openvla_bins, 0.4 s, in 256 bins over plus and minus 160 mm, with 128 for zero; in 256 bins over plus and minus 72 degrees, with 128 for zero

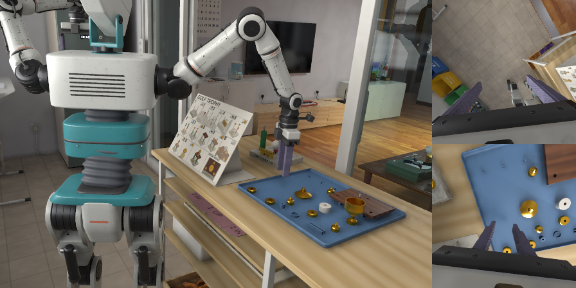R 246 96 1315, -5 95 32, 15 32 -93, 49. L -604 -366 1598, -5 95 31, 100 3 5, 128. Base. Camera 567, 5 -95 -32

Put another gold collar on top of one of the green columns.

98 156 69 129 126 127 98 128 128 128 128 128 128 255 128 128 128
